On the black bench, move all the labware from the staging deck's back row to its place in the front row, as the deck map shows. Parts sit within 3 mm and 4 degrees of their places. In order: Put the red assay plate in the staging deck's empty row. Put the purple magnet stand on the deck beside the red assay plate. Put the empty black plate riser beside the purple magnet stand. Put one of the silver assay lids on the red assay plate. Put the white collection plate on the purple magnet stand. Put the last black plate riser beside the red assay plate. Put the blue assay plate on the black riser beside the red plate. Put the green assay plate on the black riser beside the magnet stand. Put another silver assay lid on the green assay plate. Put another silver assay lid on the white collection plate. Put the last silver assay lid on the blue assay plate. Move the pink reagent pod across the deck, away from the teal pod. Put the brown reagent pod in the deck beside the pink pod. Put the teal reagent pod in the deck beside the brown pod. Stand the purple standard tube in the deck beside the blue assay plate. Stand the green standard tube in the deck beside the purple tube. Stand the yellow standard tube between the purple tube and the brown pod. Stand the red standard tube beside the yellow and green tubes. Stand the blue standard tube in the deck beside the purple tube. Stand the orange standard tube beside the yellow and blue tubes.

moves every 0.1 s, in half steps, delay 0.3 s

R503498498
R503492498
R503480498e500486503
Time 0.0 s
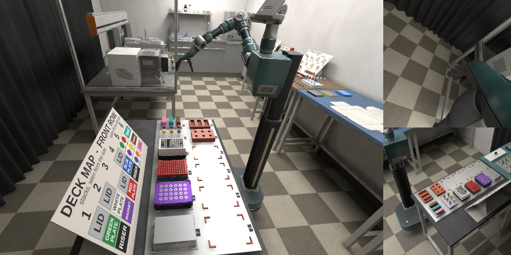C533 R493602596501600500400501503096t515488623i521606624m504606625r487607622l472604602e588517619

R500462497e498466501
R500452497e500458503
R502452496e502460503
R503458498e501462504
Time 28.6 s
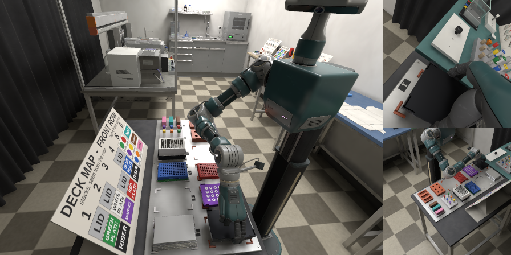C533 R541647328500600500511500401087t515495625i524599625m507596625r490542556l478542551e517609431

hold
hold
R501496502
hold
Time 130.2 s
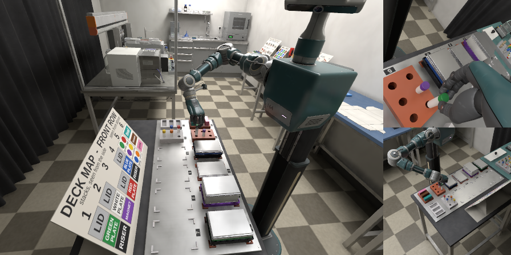C533 R515632451500600500552500415009t515536624i523560626m506559625r490543556l478542551e553555523

R499508498497500492500
R499514498
R502520499
R504524499
R504528499
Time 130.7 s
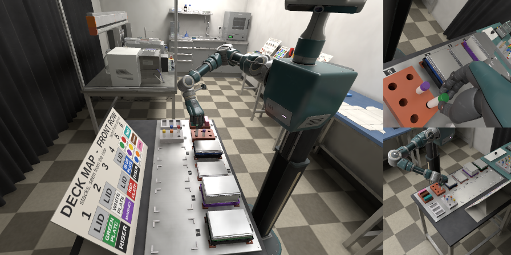C533 R515633451503600499552498414009t515536624i523560626m506559625r490543556l478542551e552557522

R502524499t501512496i499492497
R500518497
R502508499
hold
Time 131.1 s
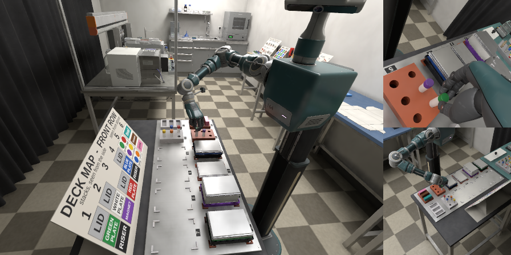C533 R515638451504600499552497414009t515536624i523560626m506559625r490543556l478542551e551559522

hold
hold
Rt500509497i499494498m500495498
R502500499t500503499i500498499m500498499
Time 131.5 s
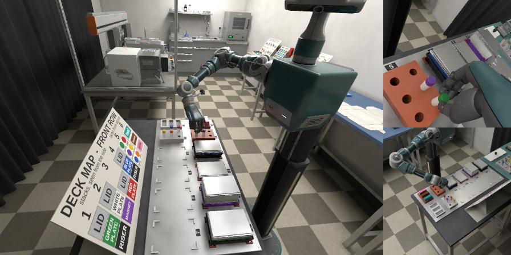C533 R515640451504600498552497415008t515536624i524560625m506558625r490543556l478542551e551560522

R502498499t500499500i500501500m500501500
R502494499t500499500i500502500m500502500
R504474499t500499500i500502500m500502500
R499450498t500498500i500502500m500502500
R476432496t500495500i500505500m500506500r500499501l500499501
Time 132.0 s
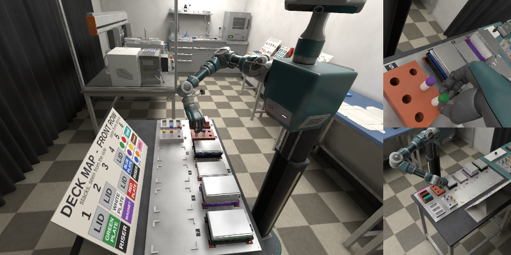C533 R515640451504600498552497414010t515534624i524561625m506559625r490543556l478542551e551560522

R448432492t500494500r500499502
R417452489r500498506l501498505
R398476486501500502500r500499504l501499503
R388494484r500499507l501499505e427568453
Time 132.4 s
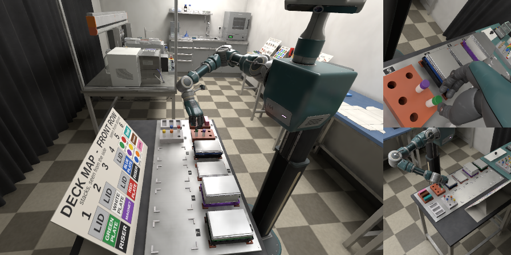C533 R513631451503600499552497415017t514532624i524564626m506563625r490543556l478542551e551558522

R388504484502498503500t501499500l500499504
R394516484r500499503l500499504
R403528487502500503500r500500502
R433538492502500503500r500500501
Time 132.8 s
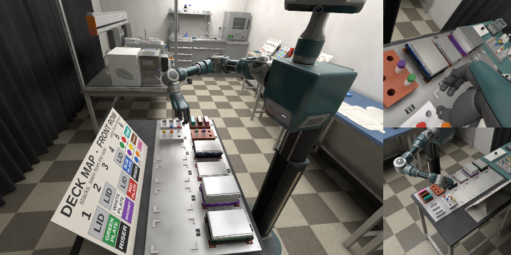C533 R493625449503600499552497414024t514527624i524567626m506566625r490541562l479540556e540570515

R465540497
R490528500
hold
hold
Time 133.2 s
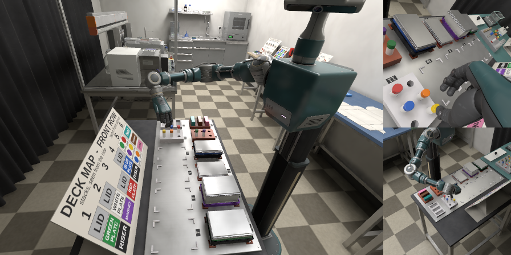C533 R473630446502600500552498415025t515527624i524567626m506566625r490540566l478539559e527579503

hold
R500508497
R500518497500500503500
R503524498
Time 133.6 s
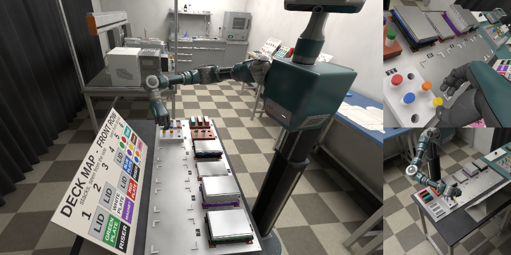C533 R471634446501600500553499415025t515527624i524567626m506566625r490540566l478539560e526581502

R504522499t500502500i499497500m500497500
R503516498t500508500i499494500m500495500
R502512499t500510500m500495500
R502508499t500504500i500494500m500495500
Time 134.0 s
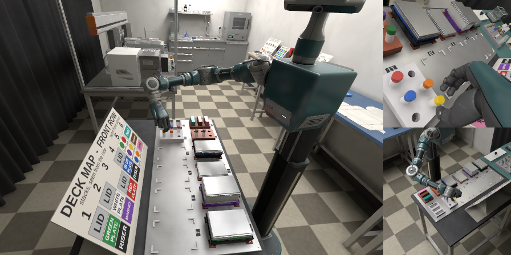C533 R471637446500600500553500415025t515527624i524567626m506566625r490540566l478539560e526582501

Rt500503500i500495500m500495500
Rt500502499i500498499m500499499
Rt501509497i499498498m500498498r500500498l501501498
Rt501515495i499496498m500496498r500500497
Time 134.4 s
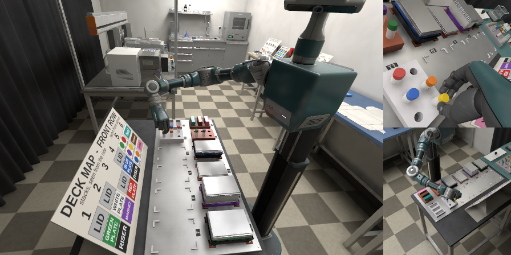C533 R471640446500600500553500415012t515534624i523561626m506561625r490540566l478539560e526583501

Rt501513496i499494498m500495498r500500497l501501497
R504486499i499493498m500494498r500500497
R504468499r500500497l500500498
R503440498r500500497l500500498
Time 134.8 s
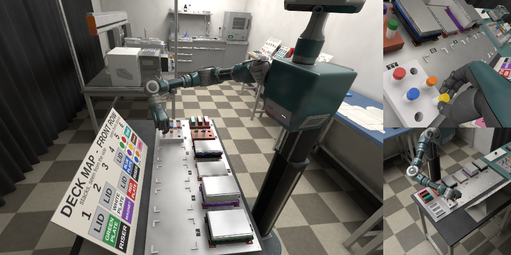C533 R471640446500600500553500415010t515536624i523561625m506560625r490540564l479539558e526583501

R506418498r500500497l500500498e496468511
R520402502
R539404510r500501497l500501498
R570432518
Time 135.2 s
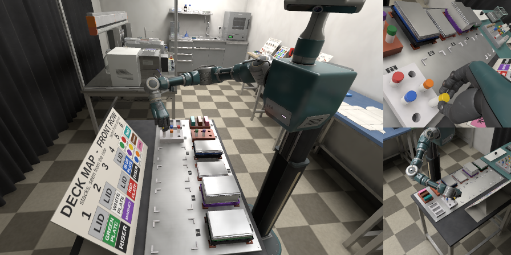C533 R471634446500600500553500415009t515536624i524560625m506560625r490540561l479540555e527581502

R595464527
R609486532r499501499l500501498
R612494532
R610500530
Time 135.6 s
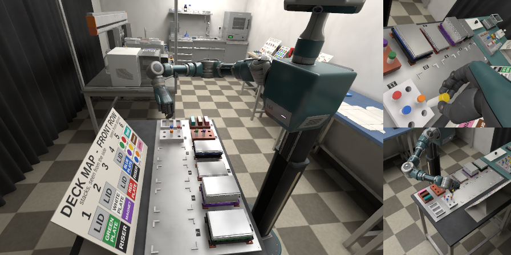C533 R478616448499600500553500415009t515536624i524560625m506560625r490541558l479541553e531573509

R610502530r500501499
R608512530
R602528529
R579556522e548448506
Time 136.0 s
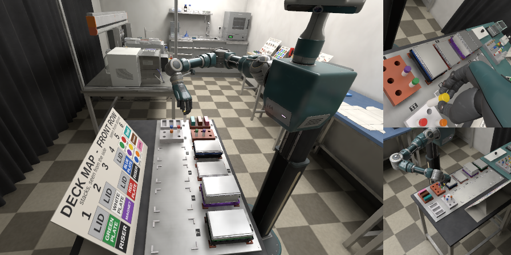C533 R501615455500600500553501415009t515536624i524560625m506560625r490542557l478542551e549558521

R552574515
R526572507
R511556501
R503530498
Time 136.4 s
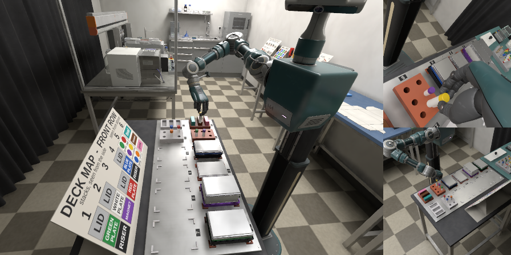C533 R520620461500600500552500415009t515536624i524560625m506560625r490543556l478542551e564541524

hold
hold
hold
R503502500496500501500
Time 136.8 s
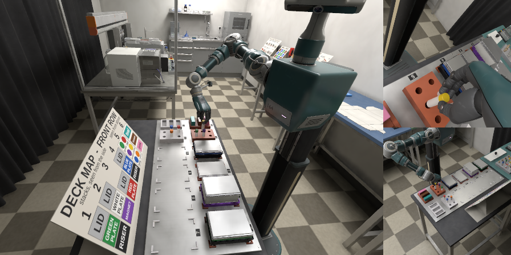C533 R524632462500600499553499415009t515536624i524560625m506560625r490543556l478542551e562543524

R502508503491500502500
R501514504
R501518502
R502524496
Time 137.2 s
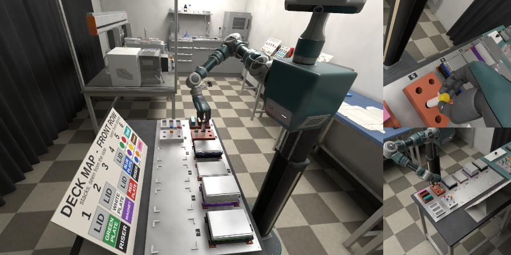C533 R524632462500600499553499415009t515536624i524560625m506560625r490543556l478542551e562543524

R502528496
R502526499
R502518499
hold
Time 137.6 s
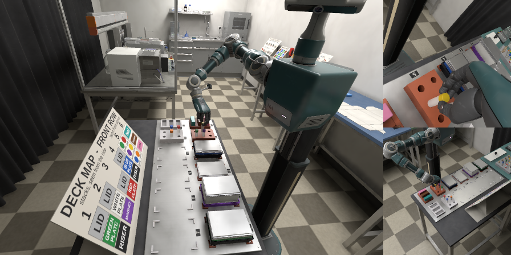C533 R524636463500600496553496415009t515536624i524560625m506560625r490543556l478542551e561544524

hold
hold
Rt501509498i499495499m500495498
R502498499t500503499i500498499m500498499
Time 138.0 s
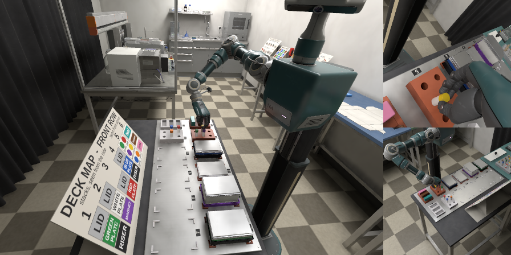C533 R524640463500600496553496415009t515536624i524560625m506560625r490543556l478542551e560546524

Rt500499500i500501500m500501500
R502494499i500502500m500502500
R502476499t500499500i500502500m500502500
R500456497t500498500i500502500m500502500
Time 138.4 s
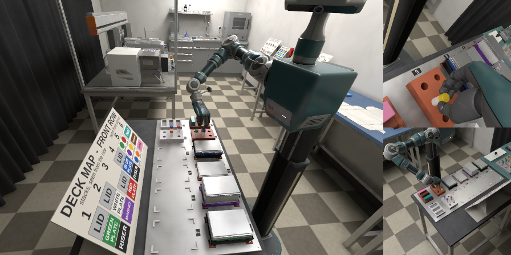C533 R524640463500600496553497415010t515535624i524560625m506560625r490543556l478542551e560546524

R495434497t500495500i500505500m500505500r500499501l500499501
R481424495t500495500i500504500m500504500r500497503
R448442492t500495500r500498506l501498505
R417474489503500500500l501499504
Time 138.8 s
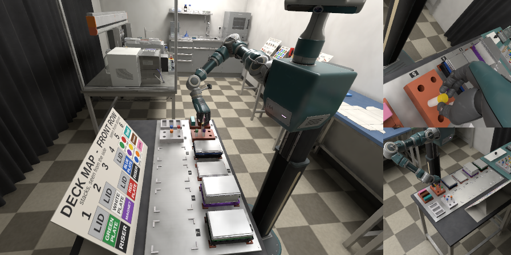C533 R523634463500600496553497415015t515533624i524563625m506563625r490543556l478542551e562544524

R399498485504502499500r500500503
R396508485506502498500r500500502l500500502
R405520486r500500502
R419532487504500499500r500500502l500500502
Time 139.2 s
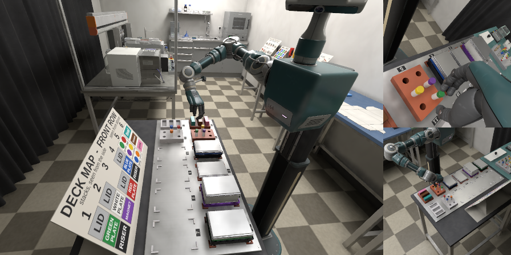C533 R511624461499600497553498415024t515527624i524567625m506567625r490540562l479540555e560546524

R447538491r500500502
R475538494r500500502l500500502
R494524499
Rr500500501
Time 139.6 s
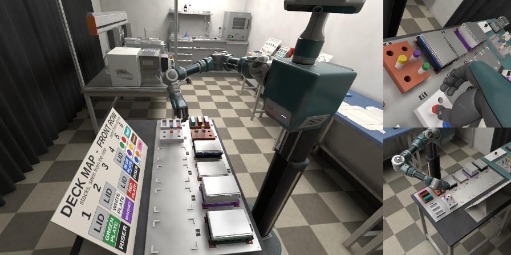C533 R492630459501600499552499415024t515527624i524567625m506567625r490540564l478540557e545564519

Rl501500501
hold
R503500498
R500508497
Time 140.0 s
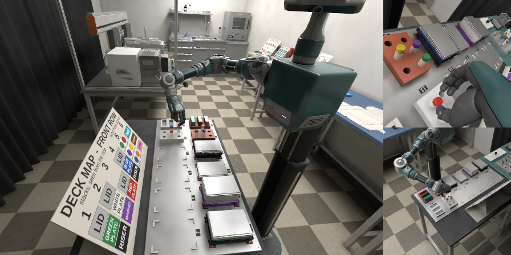C533 R490634459501600500552500415024t515527624i524567625m506567625r490540566l478540559e542569517

R500516497
R502522499500498500500
R504522499t500502500i500498500m500497500
R503518498t500507500i500492500m500495500
R503512498t500509500i500495500m500495500
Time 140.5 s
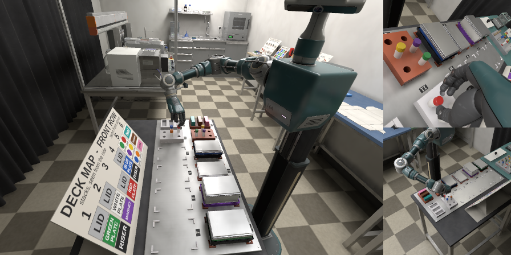C533 R490636459501600500552500415024t515527624i524567625m506567625r490540566l479539559e542569516

R502506499t500503500i500495500m500495500
R502502499t500503500i500496500m500495500
Rt500502499i499498499m500499499
Rt501509497i499497498m500498498r500500498l500500498
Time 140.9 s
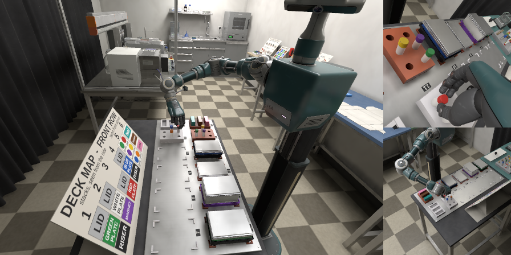C533 R490639459501600500553499415014t515533624i524561625m506562625r490540566l479540559e541571516

Rt501514495i499496498m500496497r500500497
Rt501511497m500496498r500500497l501500497
R503488498t501507498i499496499r500500497
R503474498r500500497l501500498
